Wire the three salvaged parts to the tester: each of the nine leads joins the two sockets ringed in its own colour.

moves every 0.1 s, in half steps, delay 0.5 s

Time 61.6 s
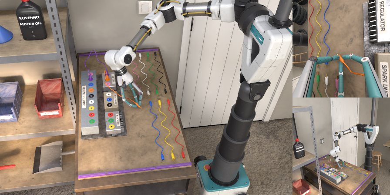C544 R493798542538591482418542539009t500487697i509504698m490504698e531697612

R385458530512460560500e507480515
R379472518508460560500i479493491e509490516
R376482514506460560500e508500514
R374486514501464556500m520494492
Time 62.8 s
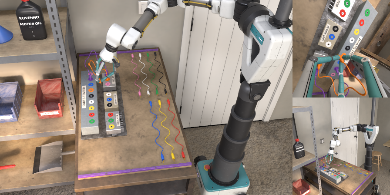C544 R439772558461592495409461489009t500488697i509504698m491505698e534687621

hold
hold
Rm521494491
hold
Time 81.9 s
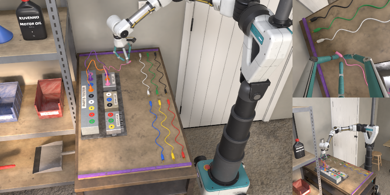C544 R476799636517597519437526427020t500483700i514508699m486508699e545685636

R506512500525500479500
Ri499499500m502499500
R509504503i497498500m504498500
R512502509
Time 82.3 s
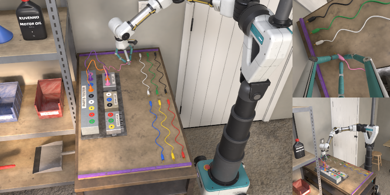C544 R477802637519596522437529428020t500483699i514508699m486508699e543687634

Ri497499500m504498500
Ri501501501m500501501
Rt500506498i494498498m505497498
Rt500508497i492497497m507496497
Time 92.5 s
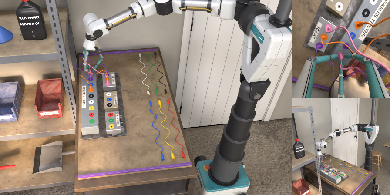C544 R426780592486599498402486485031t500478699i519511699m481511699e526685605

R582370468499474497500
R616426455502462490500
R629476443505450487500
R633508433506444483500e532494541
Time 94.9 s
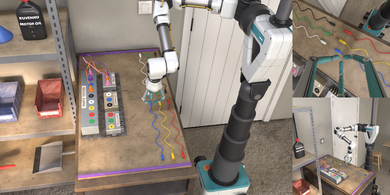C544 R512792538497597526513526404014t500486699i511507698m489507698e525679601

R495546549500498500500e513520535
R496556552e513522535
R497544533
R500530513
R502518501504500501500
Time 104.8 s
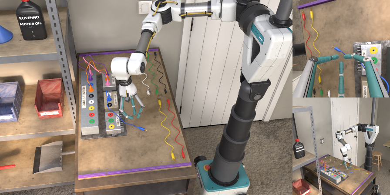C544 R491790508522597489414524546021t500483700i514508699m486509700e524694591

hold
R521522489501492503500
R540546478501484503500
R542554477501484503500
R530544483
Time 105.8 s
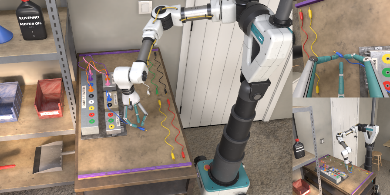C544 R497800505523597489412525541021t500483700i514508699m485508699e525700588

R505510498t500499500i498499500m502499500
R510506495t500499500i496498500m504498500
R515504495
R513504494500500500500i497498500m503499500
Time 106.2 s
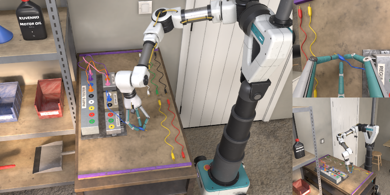C544 R498802504528595487413531539021t500483699i514508699m485508699e525703586

Ri502501501m503499501
Rt500504499i497499499m504499499
Rt500509497i490495496m509496496
Rt500514495i483491493m515492493
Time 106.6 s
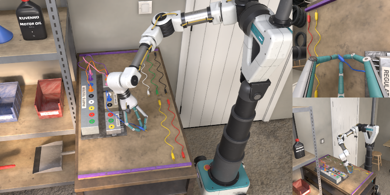C544 R499803504538591483417542537017t500482699i512506699m488506699e526705584

Rt500513496
R504498499t500513496i482490493m517491493
R504490499
R504470501i482490492m518490492
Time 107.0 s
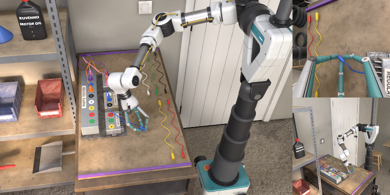C544 R500803503538591483417542537015t500482699i511506699m490505699e526705584

R502444501501498503500e494466517
R498418516502496507500e490448533
R489400543505492515500t500509498i481491492m519492492
R479406580508488520500
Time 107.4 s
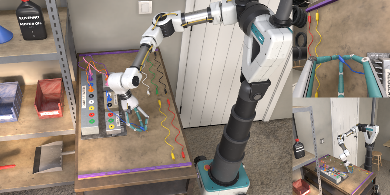C544 R500803503538591483417542537012t500484698i509505698m490505698e526705585

R470424611510482525500
R468446629511480528500
R465460636512478532500e531456603
R465464638511476534500i481492492m520493492e537458603
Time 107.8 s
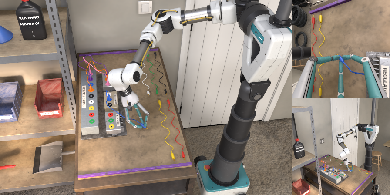C544 R500794505536592484416540536009t500487697i509504698m490504698e524698590

R466466639510476538500e548460609
R465468638509474539500
R459468636509474539500
R439470620506474541500t500508497i480492491
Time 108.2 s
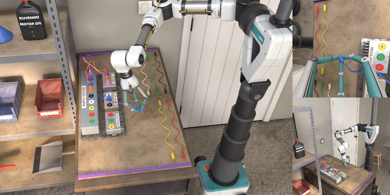C544 R493782524523597492407524529009t500487698i509504698m490504698e528688607

R414474596505476540500
R389480566503476539500e526498533
R372484541503476537500m521493491e506504506
R364486523502478537500e493504491
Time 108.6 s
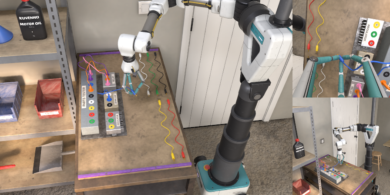C544 R485777549501600499401501516009t500487698i509505698m491505698e537683626

R360488517500480534500
R363494514498482529500t500507498i479493491m521494491
R372502513498486523500
R397518509498490516500
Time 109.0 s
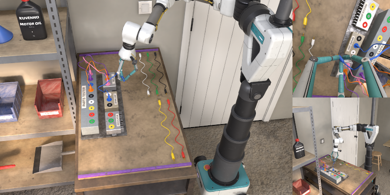C544 R468773566478598499402478501009t500487697i509505698m491505698e542682633

R430532504t500511496i482489492m518490492
R461532501
R484520498
hold
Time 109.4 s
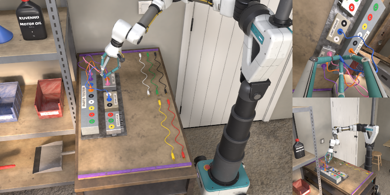C544 R443772569461592495409461490009t500487697i509505698m491505698e539684629

hold
hold
R506512500496502518500
R508526501493502531500e534534540
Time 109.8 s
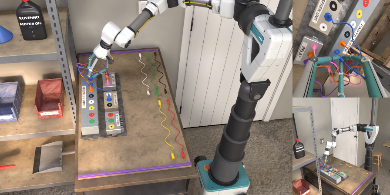C544 R430777570457590494411456487009t500488697i509504698m491504698e536688623

R513534500493500530500e535534538
R510524497
R504520495
R501516496
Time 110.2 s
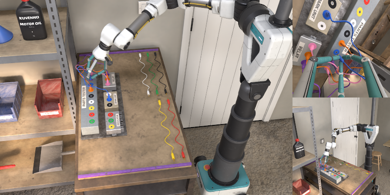C544 R429777570456590494411456487009t500488697i509504698m491504698e536689624

hold
R503502499
hold
hold
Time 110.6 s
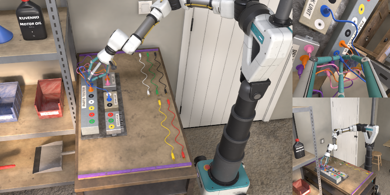C544 R429782570444582491419443489009t500488697i509504698m491504698e540694629

R503500497
hold
R503502499t500517494i474485487m526486487
R503508499t500519493i472484486m528484486
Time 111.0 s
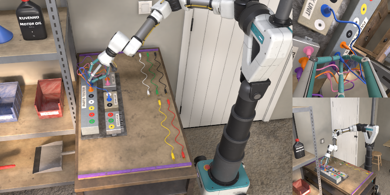C544 R429784570443582491419443489009t500488697i509505698m491505698e540694628

R504514499m529484486
R504518499i472484485
R504520499
R504520499
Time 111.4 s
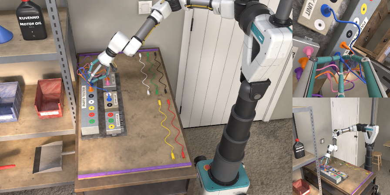C544 R429784570443582491419443489009t500488697i509505698m491505698e540694628

R506522500
R506524502
R506526502
R506528502
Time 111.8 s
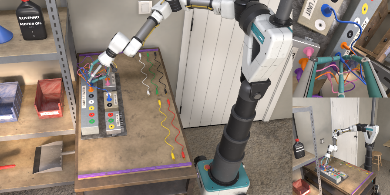C544 R430785570443582491419442489008t500490696i509506698m491505698e540695628

R506526502
R506522502
hold
hold
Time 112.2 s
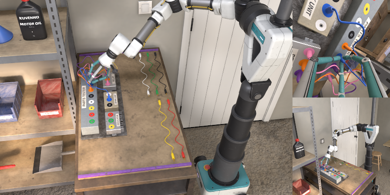C544 R430786570443581491419442489008t500492696i509507698m491507698e541697628

R504506499
R503494499t500514495i472481486m528482486
R503490499t500508498i480486491m519487491
Rt500496502i497497498m503497498
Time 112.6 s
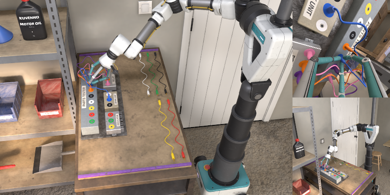C544 R430788570442581491420442489008t500492695i509508698m491507698e541697628

R505494498500500500500t500488503i509504501m491504501
Rt500487503i511505501m489506501
Rt500489502i511506501m489506501
Rt500492502i505503501m495502501
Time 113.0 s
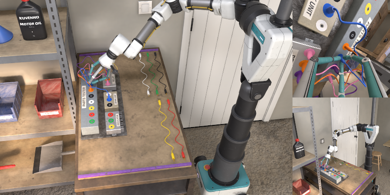C544 R430787570443582491419442489008t500491696i509506698m491506699e541697628

Rt500493502i501501500m499500500
R503498497t500493502i499500500m501499500
R505494498t500492502
R505486498i499500500
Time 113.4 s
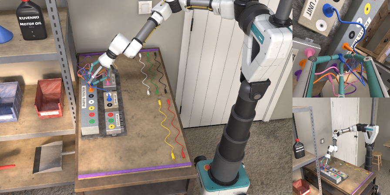C544 R430786570443582491419442489029t500482698i519511699m481511699e541696628

R509462499499500496500t500493501
R510436502502500490500e495456507
R508396503505500474500t500501500e478424490
R512372502508500456500t500504499e465406468
R514352497508502443500t500505499e450398439
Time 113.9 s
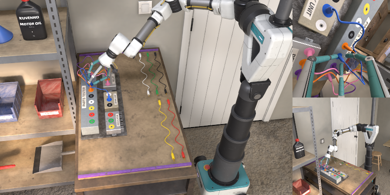C544 R430786570443582491419442489032t500478700i520511700m480512700e541696629

R526348493508504437500e449404424
R555362495505518446500e470418449
R588388498500534460500e498438493
R619440507500554470500e526462535
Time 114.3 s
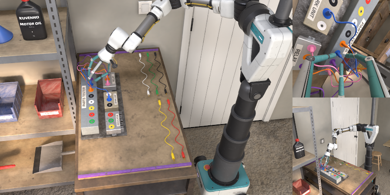C544 R431775571450586492414450489035t500474700i519511700m481511700e539685628

R635484515498566476500e534486553
R639530516496576475500e540506559
R634554517494580476500e542518560
R629572515489584477500
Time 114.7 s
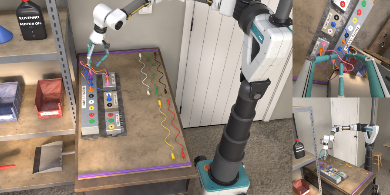C544 R438752571480598497402480493032t500478699i519511700m481511700e533671620

R624580515487588478500
R622586515484588479500
R620590516482588481500t500503500i498498500m503498500
R620592516480582484500t500505500i496497500m504497500
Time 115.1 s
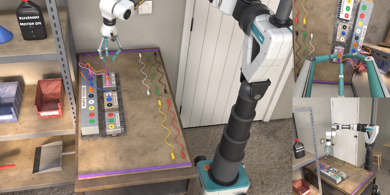C544 R461750574494600500405494531032t500478699i519511700m481511700e540669631

R616594515481578489500i496497500m504497500e587532570
R602596512482566491500t500504499i495497498m505497498
R583598505485554495500t500511497i486492495m514492495
R554590498489538496500t500501500i500500501m500501500
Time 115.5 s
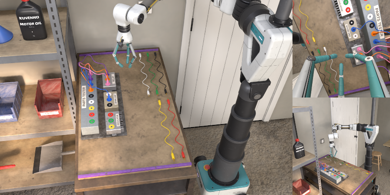C544 R483764576505600492433509574032t500478699i519511700m481511700e551676642

R527574495492526497500t500497501i503502502m497502502
R511546493t500494502
hold
Ri501501500
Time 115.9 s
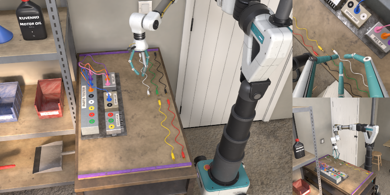C544 R502781578505598479472522594019t500484699i514508698m486507699e564681653

hold
hold
R505520474
R510542455
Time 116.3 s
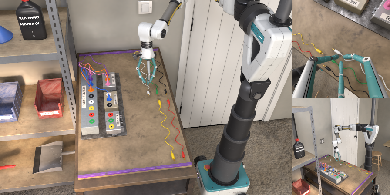C544 R507793577503597474487526596020t500483699i514508699m486508699e566685654

R511552453
R507542470
R505528487
R504516495498500499500
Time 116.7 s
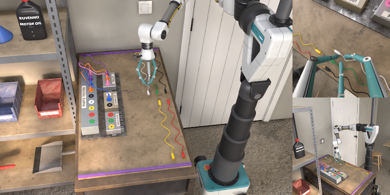C544 R507793577503596474487526596020t500483699i514509699m486508699e565685653

R504512495482500498500
R505516493466500494500e519502513
R503514497468500495500e519500513
Rt500499500i498499500m502499500
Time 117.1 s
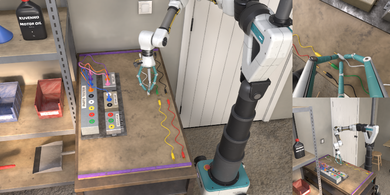C544 R508801571503597474487526596020t500483699i515509699m486508699e561689650

R503504492494500500500i497498500m504498500
R504504489
R504502489i497499501m504499501
Rt500501500i499500500m501500500
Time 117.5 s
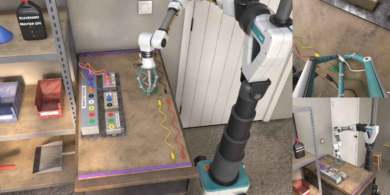C544 R508803569505593463487538592020t500483699i514508699m486508699e563690651

Rt500507498i493497498m507497497
Rt500512496i487493494m513493494
Rt500513495i484492493m516492493
Rt500512497
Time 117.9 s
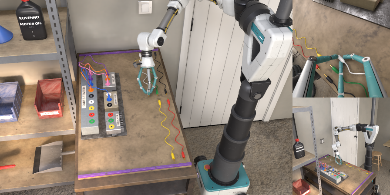C544 R508803568505591458487542590016t500482699i511506699m489505699e563690651

R505500498t500510497i485492494
Rm515491494
hold
hold
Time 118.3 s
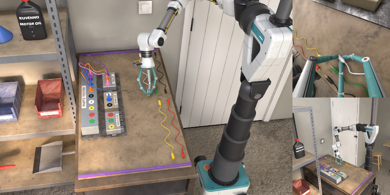C544 R508803568505591458487542590012t500484698i510505698m491505698e563690651

hold
hold
hold
R503492499t500511497i484491493m518491492
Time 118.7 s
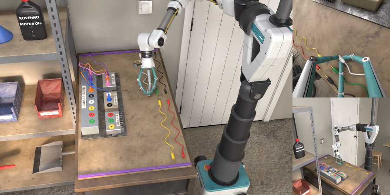C544 R508803568506590458487543590012t500485698i510505698m491504698e563690651

R503482499t500512497i483490493
R501460498504496501500
R496438494508488503500t500510497i482491492m519491492
R473414486518468504500
R451404478529448508500
R425410466536432513500e405466427
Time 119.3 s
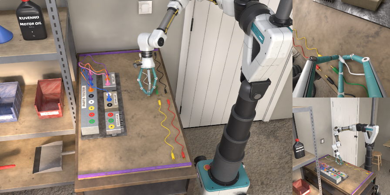C544 R508803568506590458487543590011t500485698i510505698m491504698e563690651

R414430462541426517500e396466411
R411450463539422523500i481492492m519492492e407470411
R417464465537422528500e425476419
R424470468533422533500
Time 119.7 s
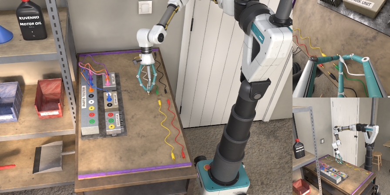C544 R506793567508593464477537590009t500487698i510505698m491504698e559686649

R429474472529422538500m520493491
R432476475524422540500
R433478480518422543500
R428480482514422543500e504500506
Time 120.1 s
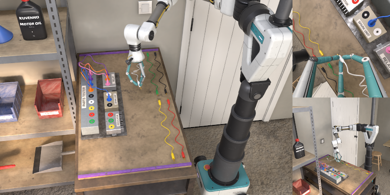C544 R491782563508599489437513576009t500487697i510505698m491504698e543680634

R424486485510424544500e513506517
R419502490505432540500t500508498i480493492e512512515
R424520493501444532500
R440536495499466521500
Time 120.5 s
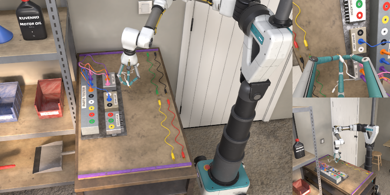C544 R477778560487599505409486539009t500487697i510505698m491504698e538679628

R465544496m521494492
R485532495
R497516497499498502500
hold
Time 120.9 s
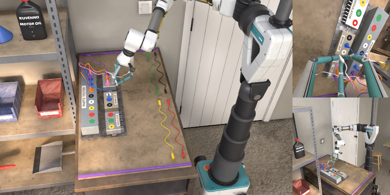C544 R461777557462593499408462497009t500487698i509505698m491504698e539680629

hold
hold
hold
R504512499499500515500t500507498i479493492m522494491
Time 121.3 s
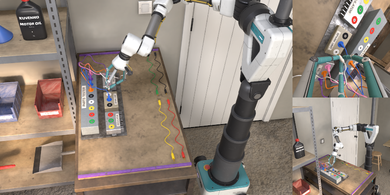C544 R454783557457590494411456487009t500488698i509506698m491505698e539684628

R508528503499500527500
R511534504499500525500
R508526501t500511496i482489492m519489492
R503518497
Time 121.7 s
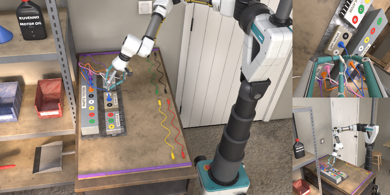C544 R454783557457590493411456487009t500488698i509506698m491505698e539684628

R501514496499500502500
R503510497
R503504499
hold
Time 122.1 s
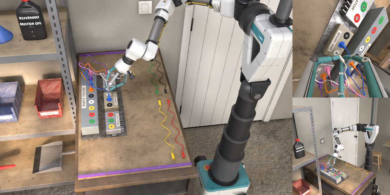C544 R454788557446584493417446487009t500488698i509506698m491505698e542691631

hold
hold
hold
R503504499t500514495i478488490m523488489
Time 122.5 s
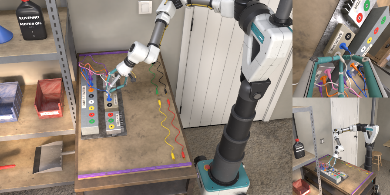C544 R454790557445583493418445487009t500488697i510505698m491504699e542692631

R503510499t500518493i472484487m528485486e498498499
R504516499t500519493i471484486m529484485e497502497
R504518499e499506497
R504518499
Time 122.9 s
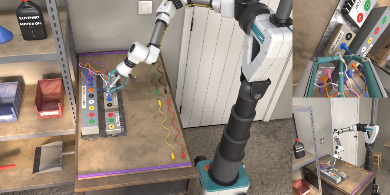C544 R454790557445583493418445488009t500488697i510505698m491504699e542692631

R504520499
R504522501
R504524501
R504522501
